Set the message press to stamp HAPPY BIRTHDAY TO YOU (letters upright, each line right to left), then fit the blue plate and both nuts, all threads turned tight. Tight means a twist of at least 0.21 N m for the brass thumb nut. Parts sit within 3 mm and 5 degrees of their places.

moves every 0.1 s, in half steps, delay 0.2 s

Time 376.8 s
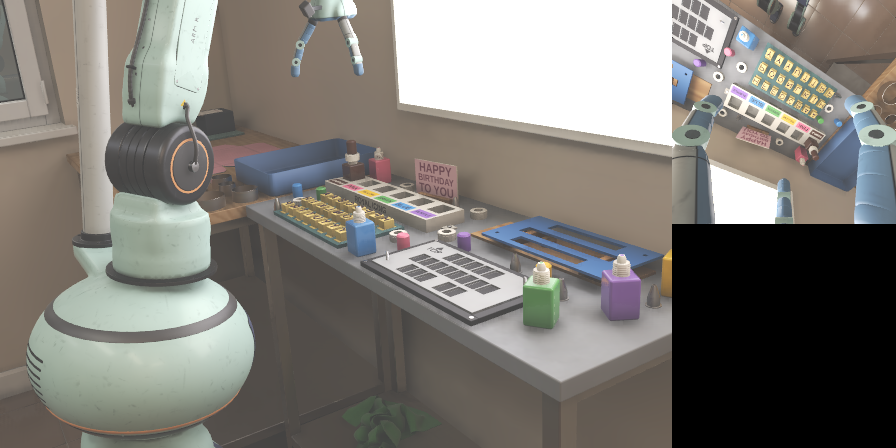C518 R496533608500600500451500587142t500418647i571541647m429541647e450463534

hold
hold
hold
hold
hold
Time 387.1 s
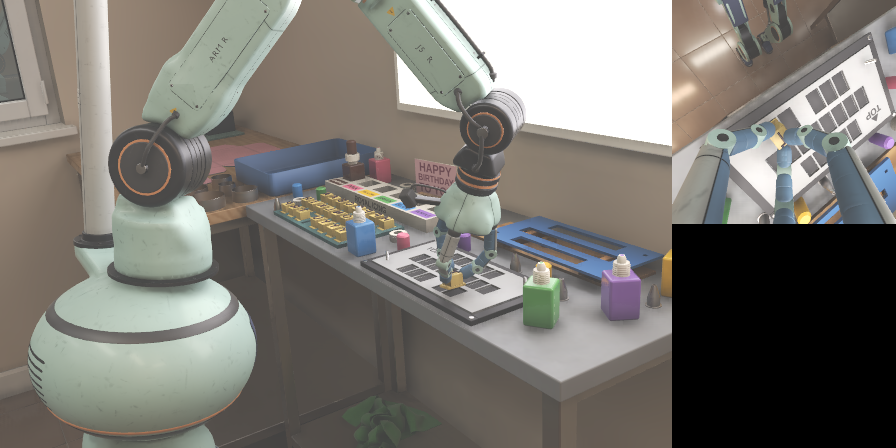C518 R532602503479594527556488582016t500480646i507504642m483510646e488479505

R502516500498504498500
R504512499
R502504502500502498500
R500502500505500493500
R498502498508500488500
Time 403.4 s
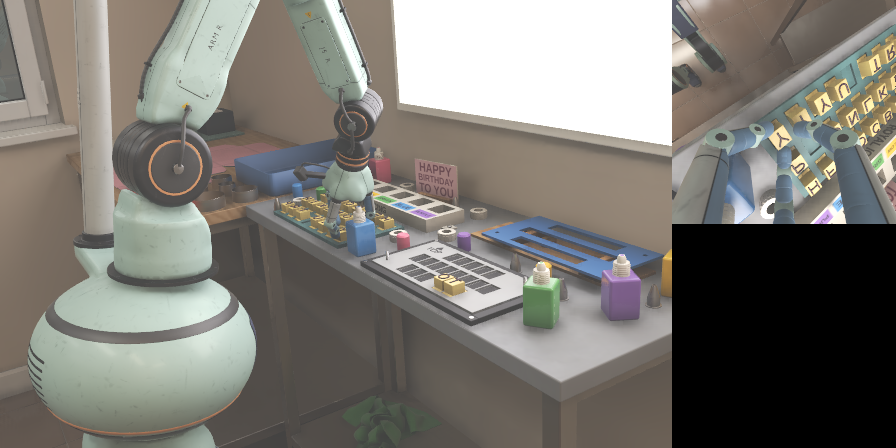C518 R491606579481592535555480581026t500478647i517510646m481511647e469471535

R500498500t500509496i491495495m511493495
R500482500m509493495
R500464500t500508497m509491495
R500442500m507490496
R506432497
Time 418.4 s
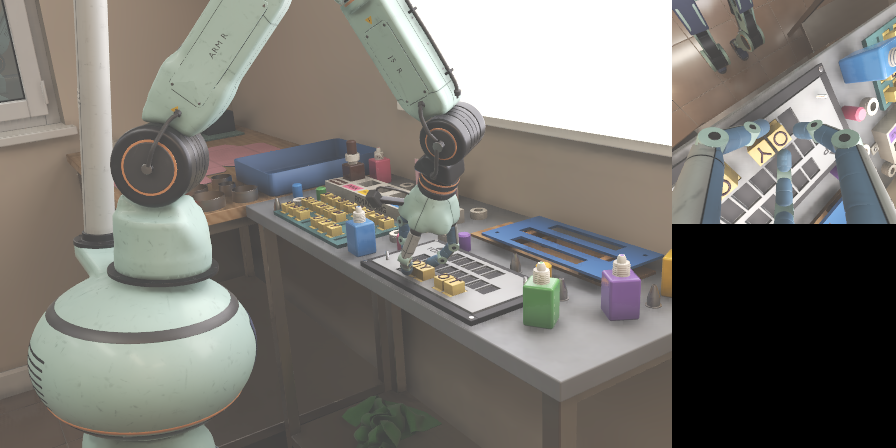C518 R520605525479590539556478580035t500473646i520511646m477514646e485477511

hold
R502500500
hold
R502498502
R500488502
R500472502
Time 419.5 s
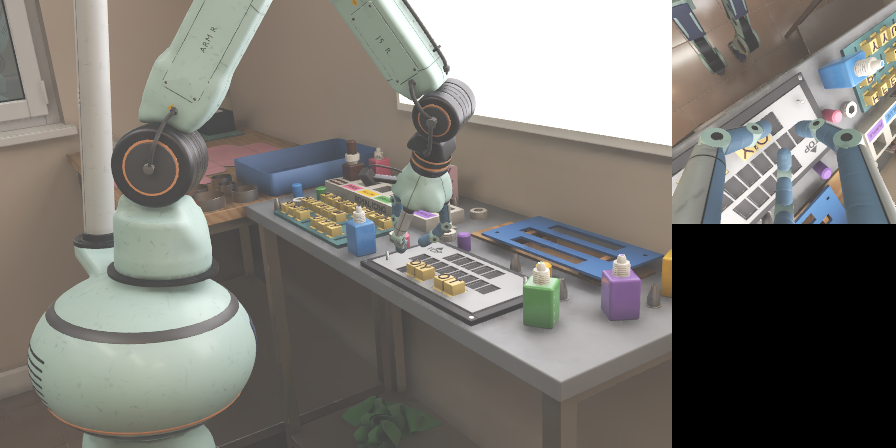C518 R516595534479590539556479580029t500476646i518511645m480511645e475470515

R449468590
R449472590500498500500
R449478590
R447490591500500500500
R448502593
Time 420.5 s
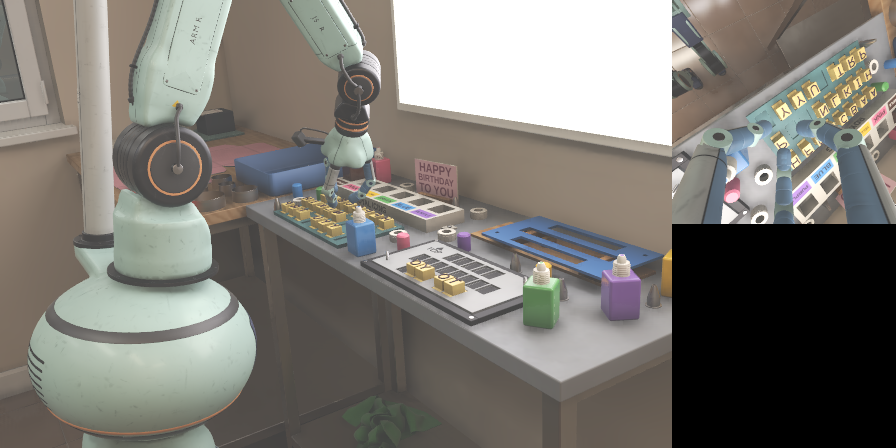C518 R488592583480591536555480581033t500476647i521512646m479512646e459465530

R456530581
R465532563500500500500
R480534536
R493526516
R499512504
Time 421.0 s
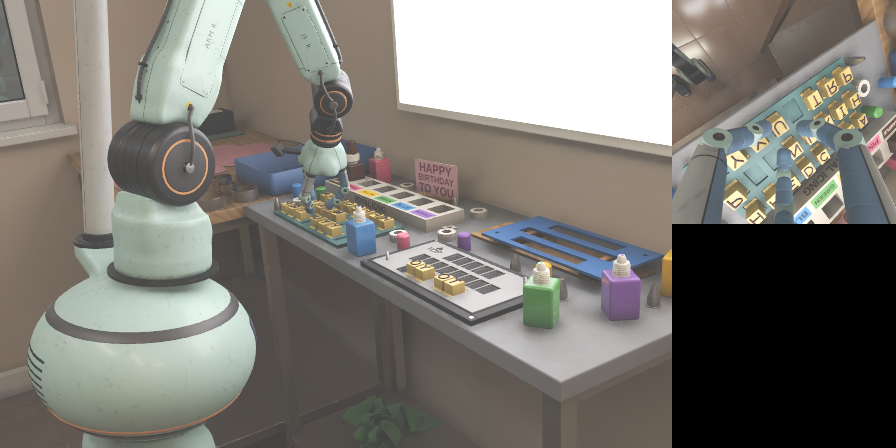C518 R478600602480591535555481581033t500476647i521512646m479512646e462470542

hold
hold
hold
R500508502500500498500
R500516502500502498500
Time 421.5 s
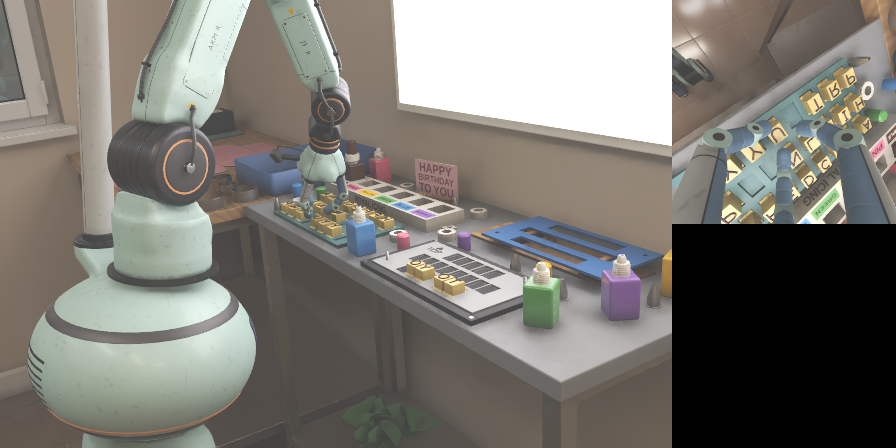C518 R478602602480591536555480581033t500476647i521512646m479512646e462471543

R500520502502502498500
R500516502
R500510500
hold
hold
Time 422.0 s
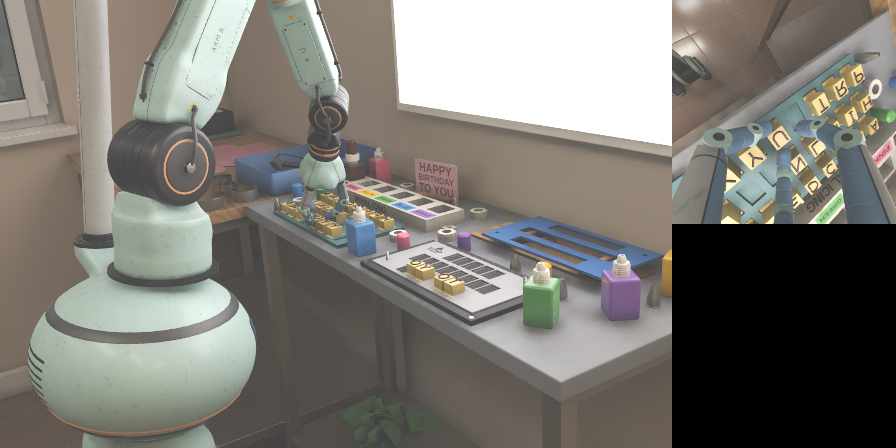C518 R478606603482591536555479581033t500476647i521512646m479512646e464473546

Rt500505500i496498500m504498500
hold
Rt500505500i496497500
Rt500501500i498499500m500499500
Rt500504498i497498498m504497498
Rt500508496i493496496m508495496
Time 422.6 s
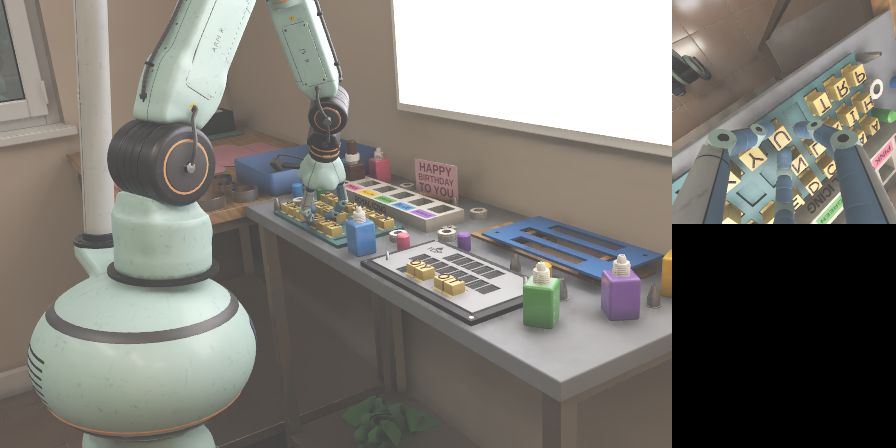C518 R478606602482591536555479581026t500479647i517510646m481511647e464473546

R500498502t500510495i491495495m511493494
R500484502t500508497m510493495
R502466500m510492495
R510452488t500506498i500500501m507491497
R522444476498500500500t500504499i504502503m502493499
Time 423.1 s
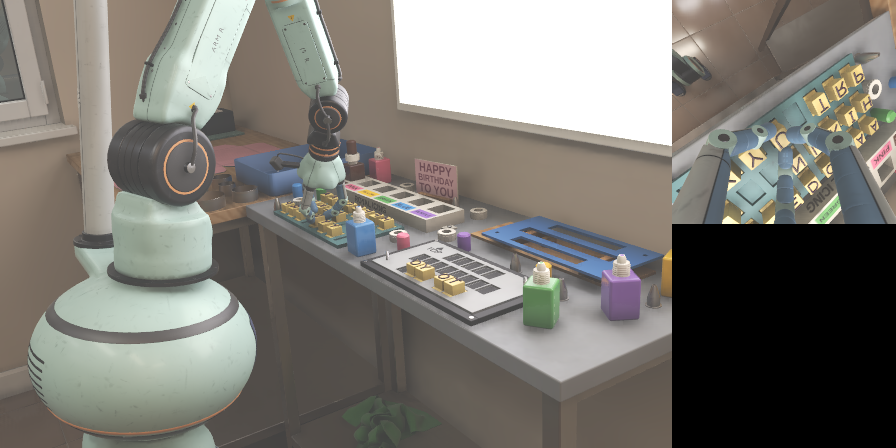C518 R478604603482591536555479581017t500481646i509505642m484513645e462471543

R541452456t500503499i506503503m500493499
R558464441496500501500t500504498i504502501m501493498
R565470433t500505498i501500500m503493498
R565472431496500501500t500506497i498499499m506493496
R564472427494500501500t500507497i497498499m508493496
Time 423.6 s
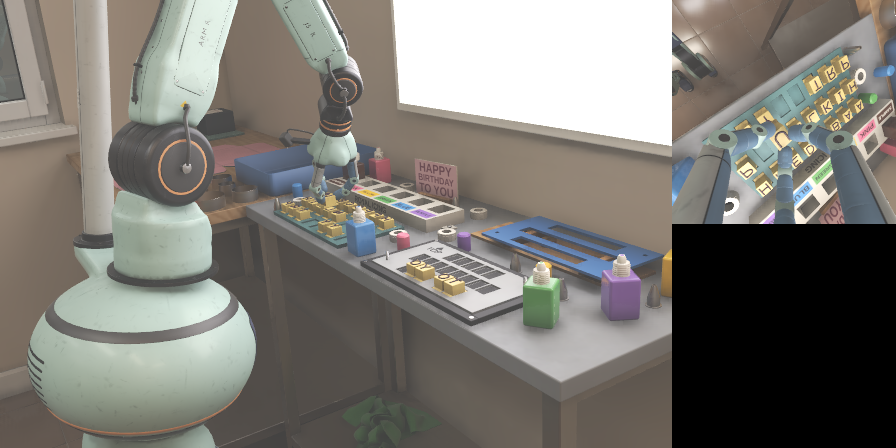C518 R488591592482592535556480581021t500480647i513507644m482511646e459466532

R562476428494500501500t500508497i496498499m509492496
R561486422t500508497i496498498m509491495
R554498415496500501500
R543512411494500501500
R535522412
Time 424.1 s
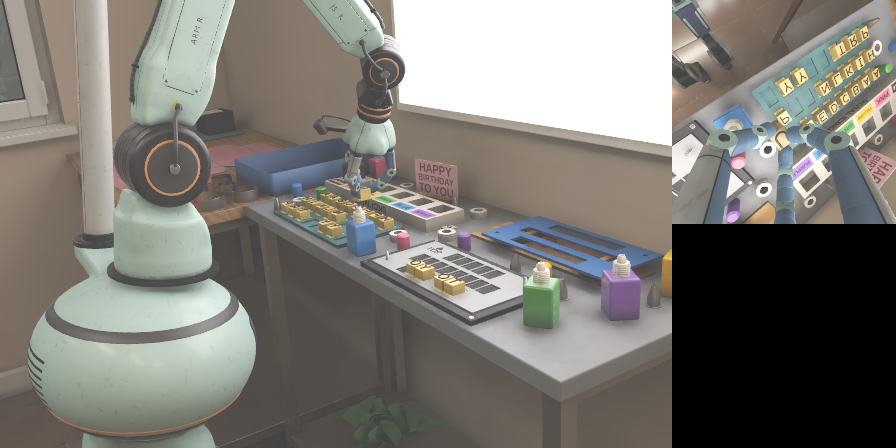C518 R505585571481593532556483581017t500481646i509505642m483512646e462465526

R530528409494500499500
R526532408m507490495
R525534412496500501500
R526532416496500501500
R520532431494500501500
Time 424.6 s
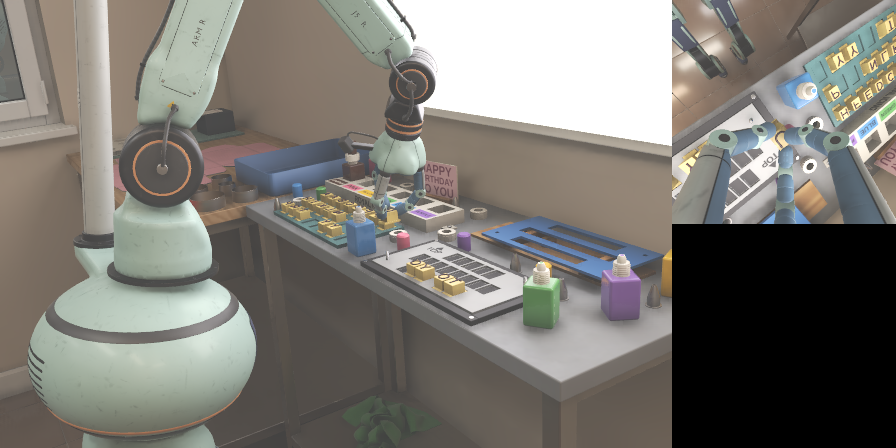C518 R513592546480594529556486582016t500481646i508505642m484512646e470468521

R513534449
R507536472t500509496m506489496
R503534491t500506498i503502502m503491498
R500520500t500503499i506503503m500494499
R500506500t500504498
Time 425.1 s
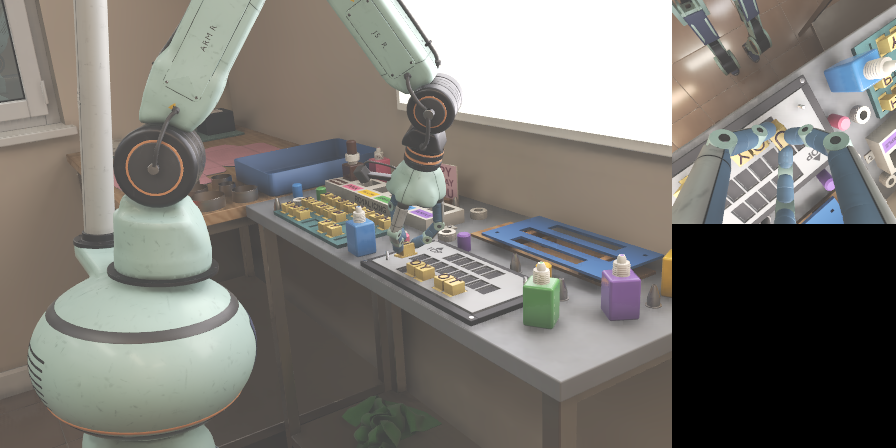C518 R517601532479594527556489582016t500481646i508505642m483511646e478473517

Rm502495498
hold
hold
R498506498503496495500
R497510496507492493500
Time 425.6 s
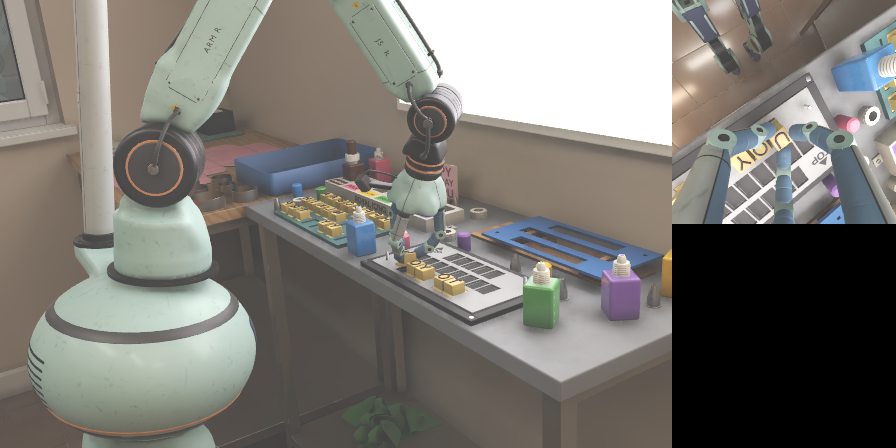C518 R517603532479594527556489582022t500481646i513507644m481511647e479473518

R498508498505494495500t500503499m505495498
R502504502501498496500
R500502502505498493500
R496502499508498488500
R496500499
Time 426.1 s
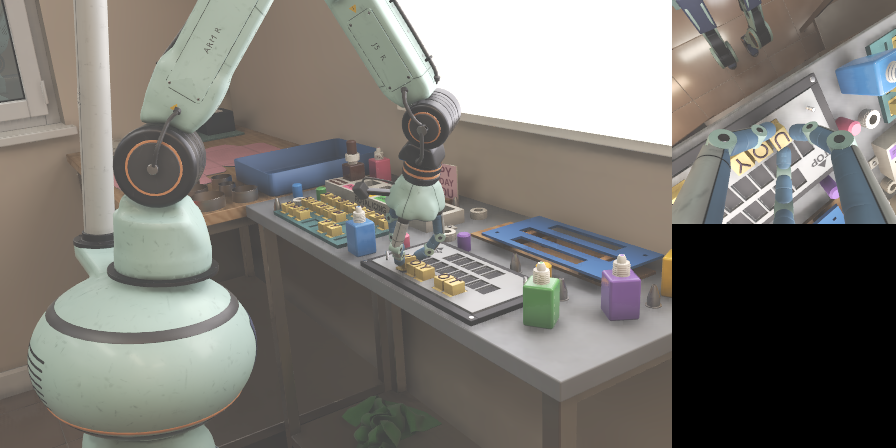C518 R517604532483594529552483584022t500480646i513507644m481511647e479473517

R496500503
R500502500507500503500
R501504496513500506500
R503506493516500509500t500505498i499500499m506495497
R503506493516500509500t500504499i500501500m505496498
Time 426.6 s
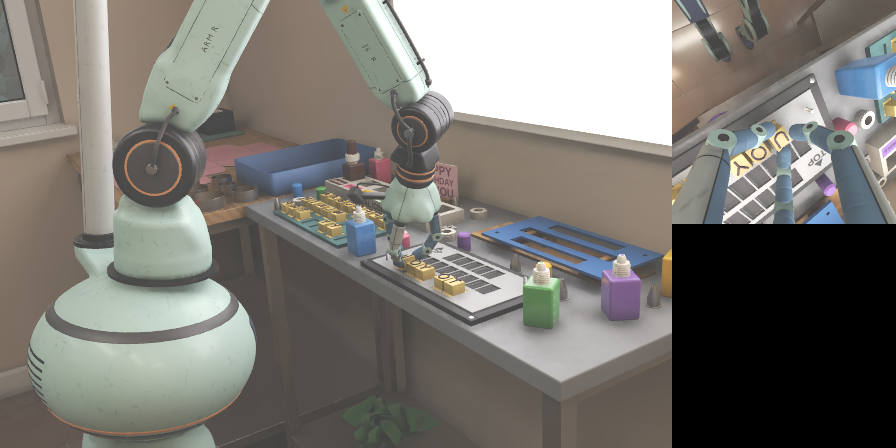C518 R516604532486593535551477583022t500480647i514507645m481511647e479473515

Ri499500500m506495497
Ri501500501m505495498
Ri500499500m505495497
Ri501500500
Rt500504498i499500499m506494497
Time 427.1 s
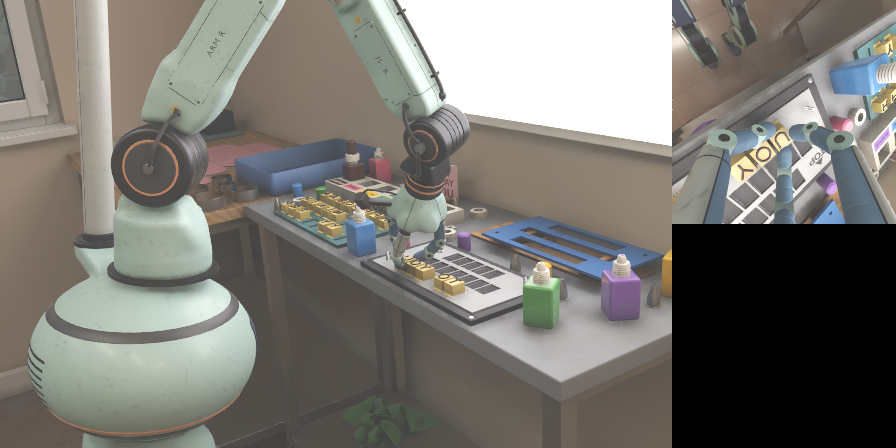C518 R516605531482589543552472581022t500480647i513508645m481511646e483475513

Rt500503499i500501500m504495498
Rt500502499m503496498
Rt500501500i501500501m501499500
Rt500499500i501500500m499501500
Rt500497500i503501500m498502500
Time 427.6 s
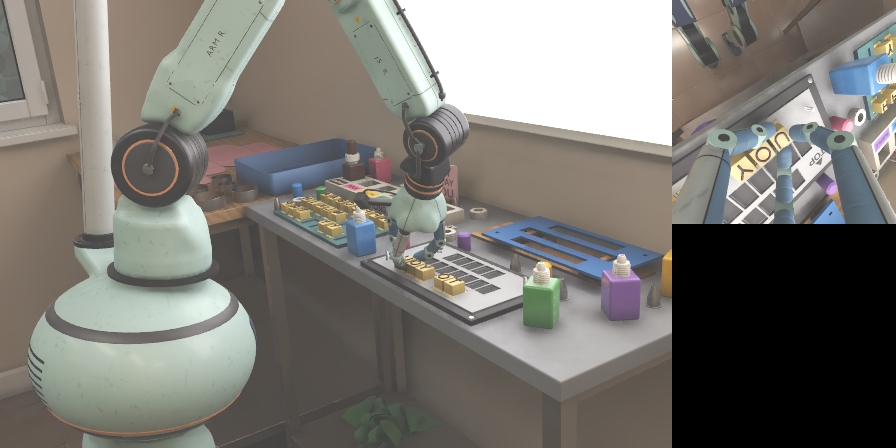C518 R516605531482589543552472581022t500480647i513508644m481511646e483475513

Rt500495500i505502500m496502500
Rt500494500i507504501m495502500
Rt500496500i506504502m498500500
Ri504503502
Ri503502501
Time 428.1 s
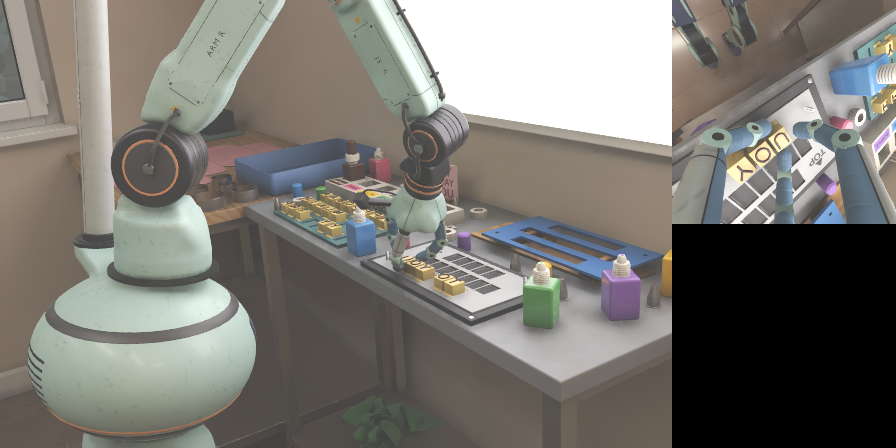C518 R516605531482589543552472581035t500474647i520511645m476514646e483475513

hold
R502500500
R502498502
hold
hold
R502496500
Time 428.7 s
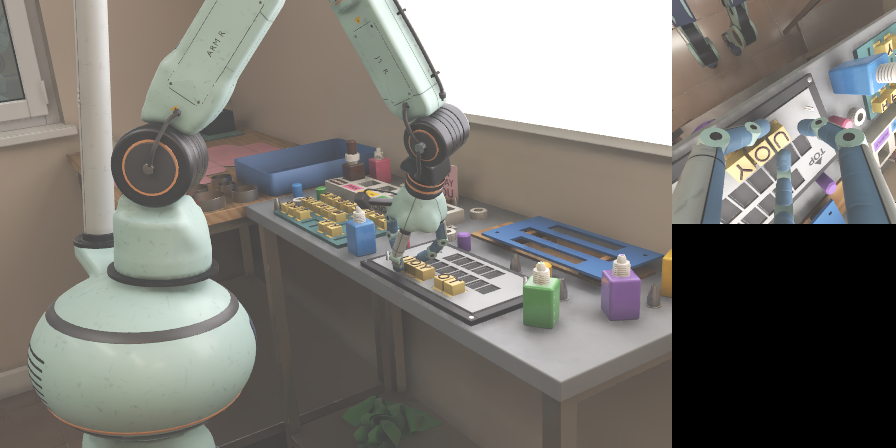C518 R517605531482589543552472581037t500473647i523513646m477513646e483475513

R502480502
R499464508t500501500i499500500
R496460535t500504498i495497498m505497498
R496462566498500500500t500501500i499500500m500501500
R494468589t500503499i497498499m504498499
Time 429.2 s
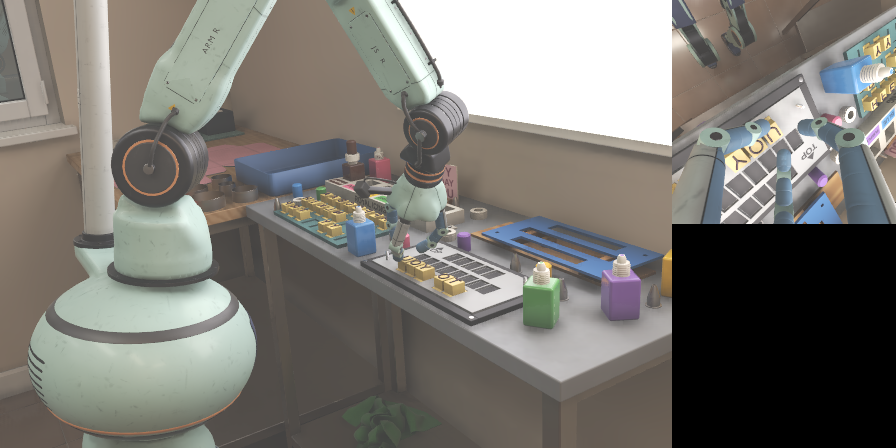C518 R517599534482589543552472581034t500475646i522513646m478513646e478472515

R489476599t500505499i494496498m507496498
R484484604498502502500t500499501i501501501m499501501
R480490605t500498501i503502501m497501501
R474498604i504502502m496502502
R468504603498500500500
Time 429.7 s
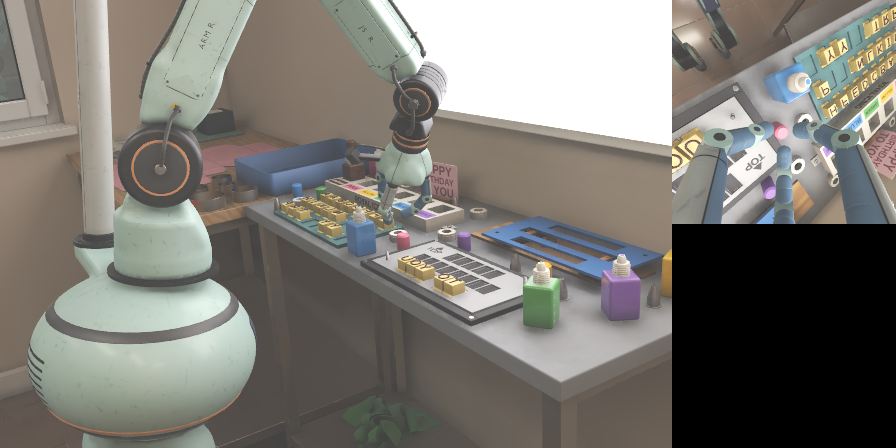C518 R514593561481590540553475581030t500476646i520511646m480512646e471469524

R465508602
R465510602498502500500
R467510599
R465510600
R465510602500502502500
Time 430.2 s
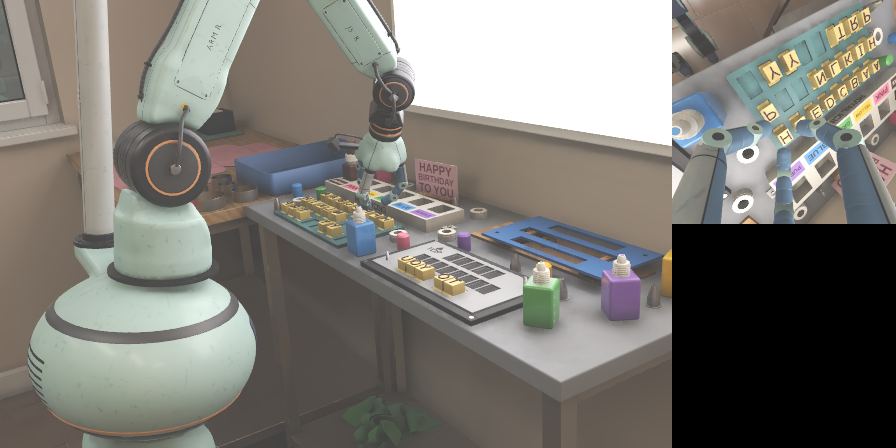C518 R505595589481591538554477581033t500476646i521512647m478512647e469471535

R465510600498502502500
R467510599498500500500
R467510599498500500500
R468510595
R472512584500502500500
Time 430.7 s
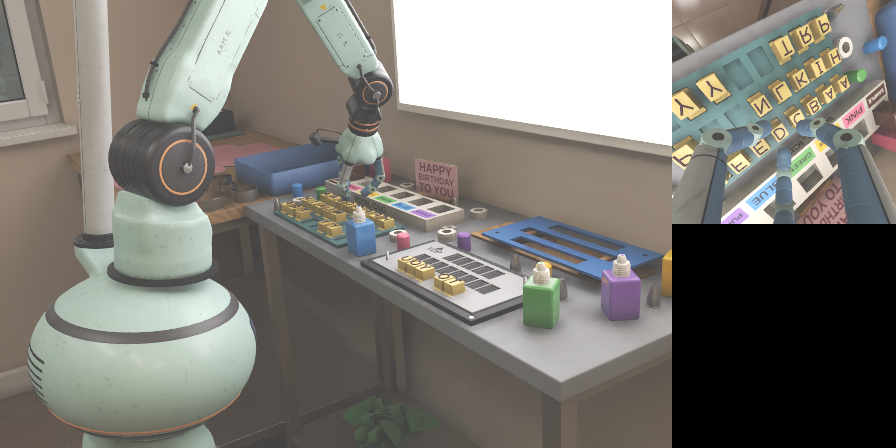C518 R496597617481591536554479581033t500476646i521512647m479512647e469477549

R480518556
R489524530
R498516511
hold
R500500498500500500500
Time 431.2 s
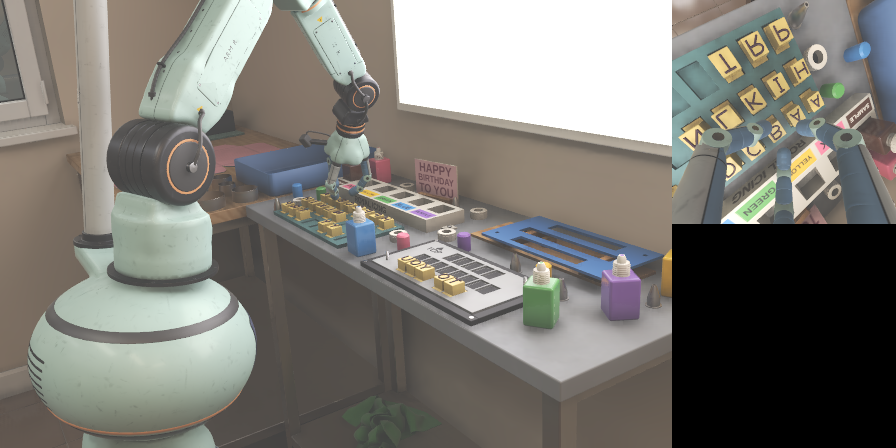C518 R492602630481591536555480581033t500476646i521512647m479512647e469482558

hold
hold
R500508500
R498516500
R498520500
R498518500
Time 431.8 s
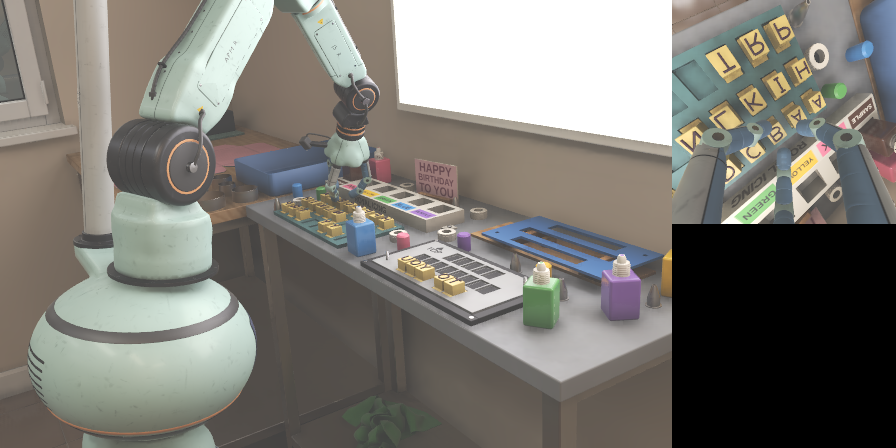C518 R492604630481591536555480581033t500476646i521512647m479512647e469483558

hold
hold
hold
Rt500505500i495497500m505497500
hold
Rt500505500i495497500m505497500
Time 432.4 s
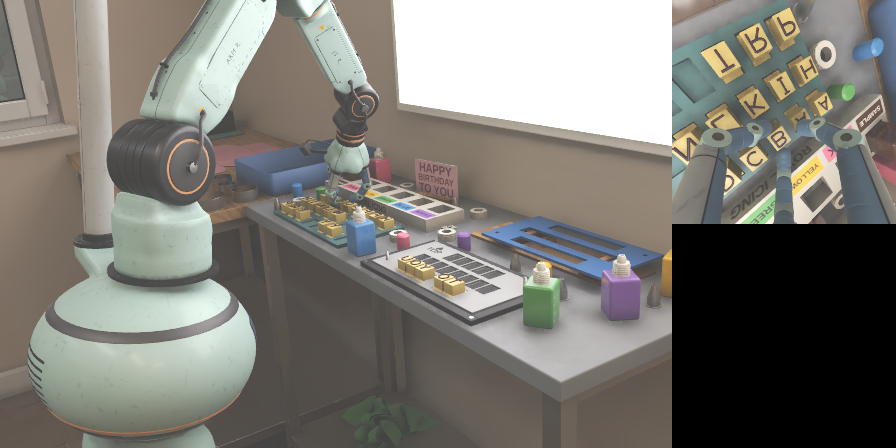C518 R491606630481591536555480581031t500477646i521512647m479512647e470484559

Rt500501499i497499498m503498498
Rt500504498i495497497m507495496
Rt500508496i491495495m510493494
R500492500t500509496
R500474500i494497497m509492495
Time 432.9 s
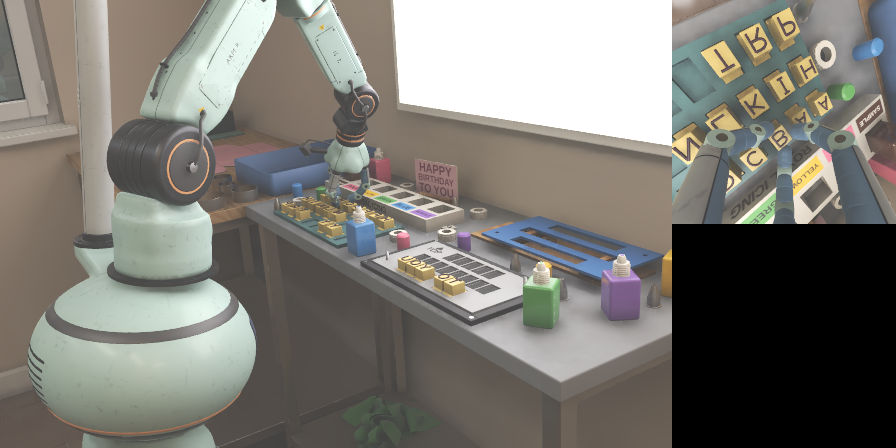C518 R491606630481591536555480581020t500479646i512507644m484511646e470484559

R504460489m508490496
R513454471i499499500m507489496
R523464447498498500500
R533484423
R541498409498500502500
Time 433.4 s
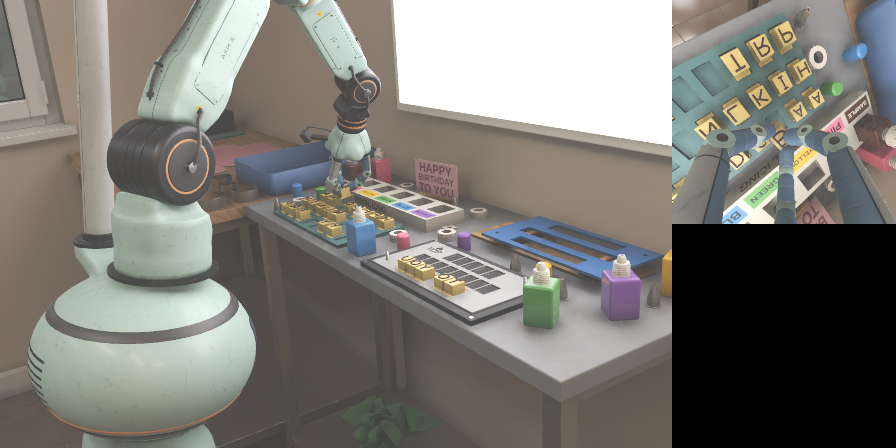C518 R494597624481592535554480581015t500480646i507504642m485512646e468478552

R542500405496502501500
R542500405m506488495
R542502405496500501500
R542502405
R542502405496500501500
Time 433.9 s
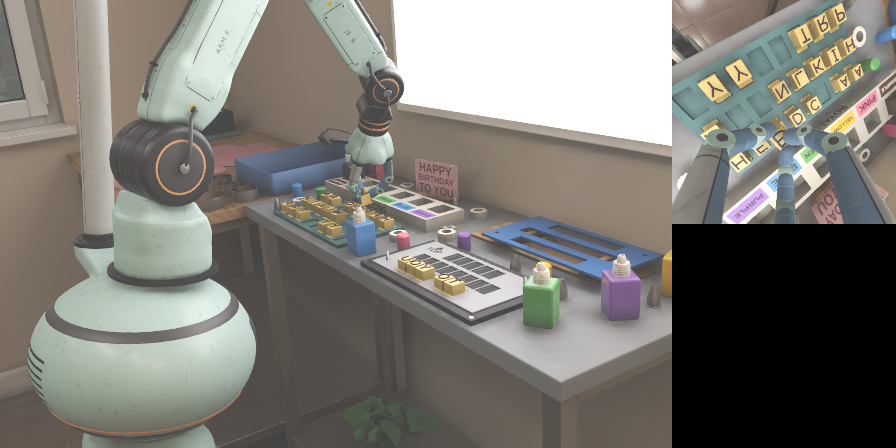C518 R505596598480592534555482581015t500480646i507504642m485511646e471474541

R542500405
R542500405
R542500405496500499500
R542502405
R542502407496500501500m506488496
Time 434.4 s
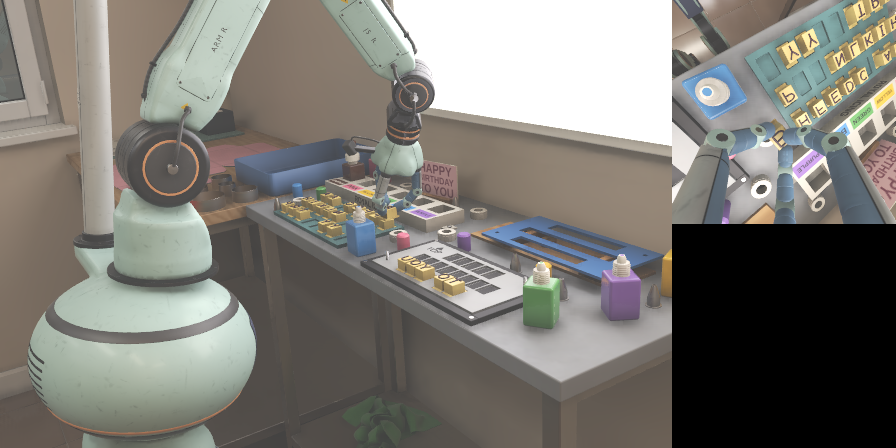C518 R516596572480593532555483582015t500480646i507504642m484511646e475473531

R542500407496500501500
R544500405
R542502405496500501500
R542502405
R542500405496500499500
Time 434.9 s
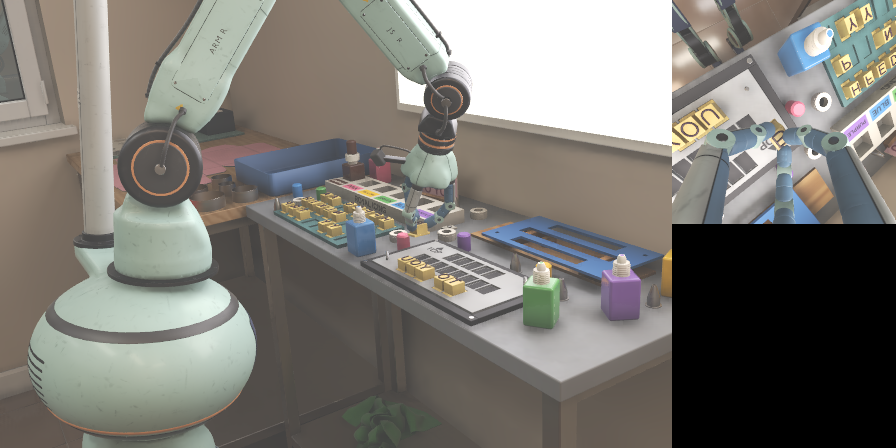C518 R527597545479593531556485582016t500480646i507504642m483510647e480475522

R542500407
R542502407496500501500
R542502407496500501500
R542500407
R536504416496502499500
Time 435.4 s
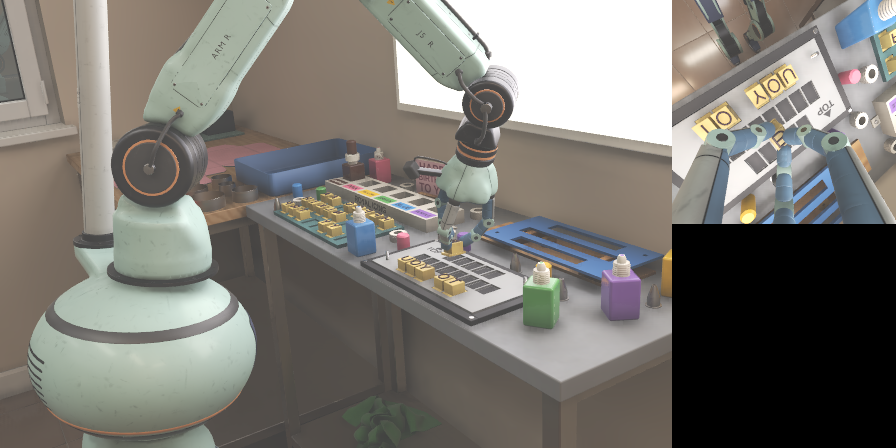C518 R538597519479594528556487582016t500480646i507504642m483510647e488479511

R528512432
R520520456
R511530480
R503526495
R500512500
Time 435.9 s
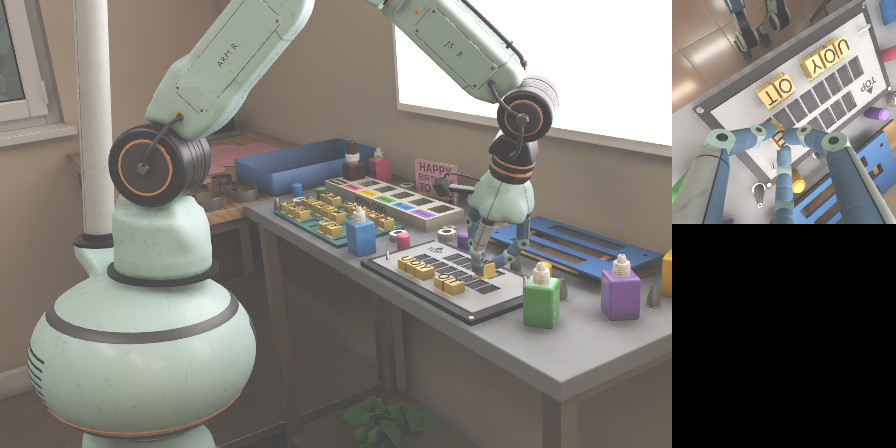C518 R544601503480594527556489582016t500480646i507504642m483510647e494485504

hold
hold
hold
R500506500
R502510500
R504508501
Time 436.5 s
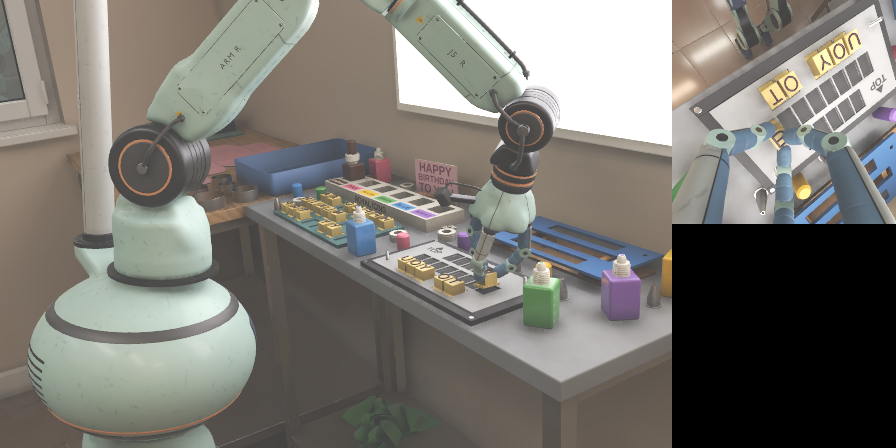C518 R545603503480594527556489582016t500480646i507504642m483510647e494486504

R502504502502498498500
R498502500505498493500
R498502498508500488500
R496500501504500491500
R496500501502500498500
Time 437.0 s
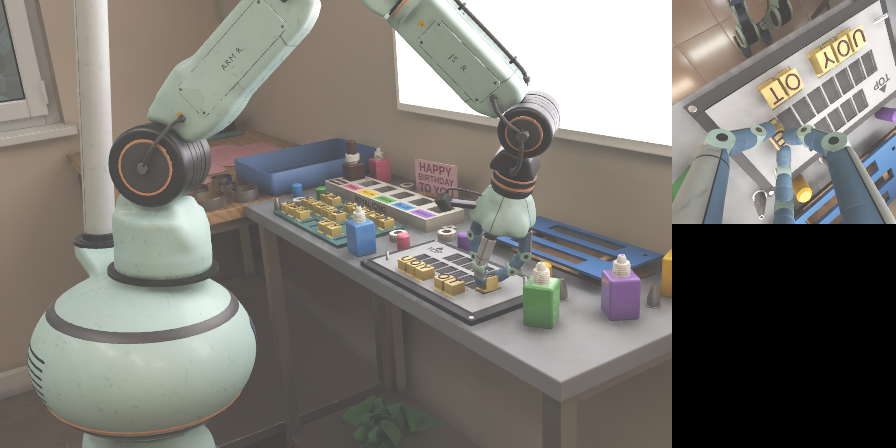C518 R545604503483594529555485582016t500480646i507504642m482510647e494485503

R500502500507500503500
R503504495514500508500m508489494
R503504493516500509500
R503504493516500507500
hold
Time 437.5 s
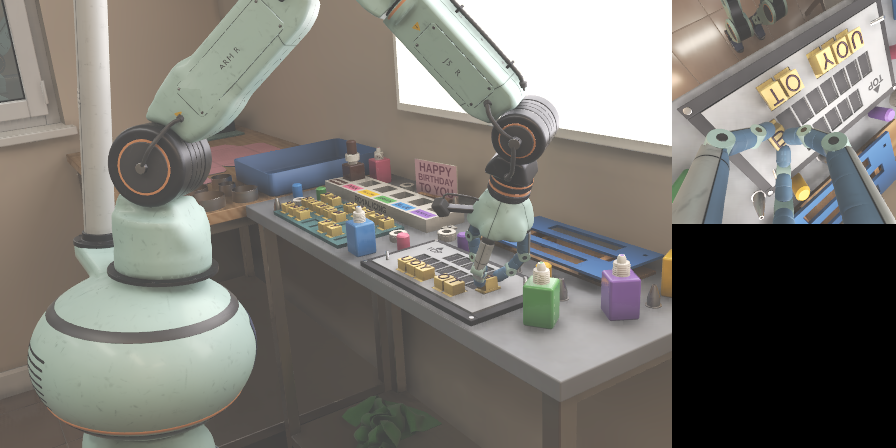C518 R545605503482592536555479581016t500480646i507504642m482510647e496488500

hold
hold
hold
Rt500506498m507492496
Rt500502500m502497499
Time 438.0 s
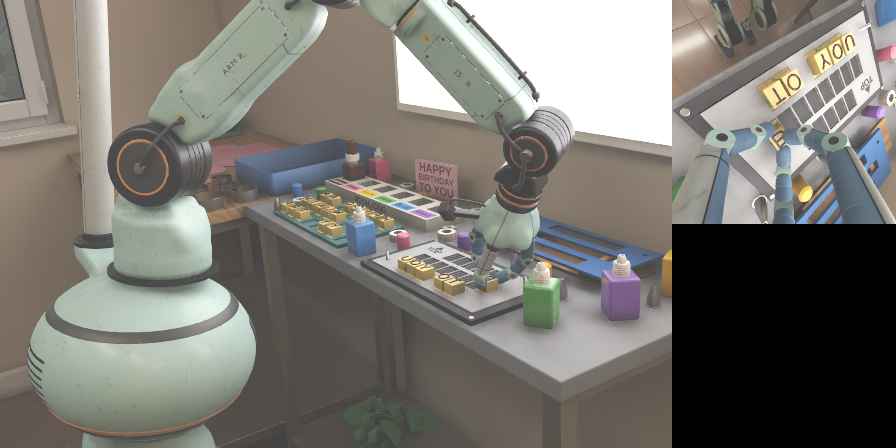C518 R545605503480589541556476579016t500480646i507504642m482510647e497490499

R500502500t500499500i501501500m499500500
Rt500497499i503502500m497501500
Rt500495500i505503501m495502500
Rt500494500i511506503m495503500
Rt500497501i511507504m497502500
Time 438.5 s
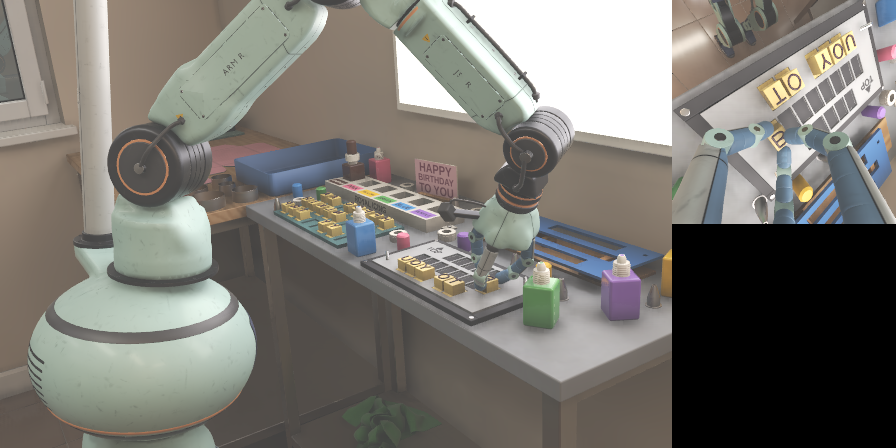C518 R545605503480589541556476579022t500476646i509505642m480511647e497490499

Ri510506503
hold
hold
Ri502501501
hold
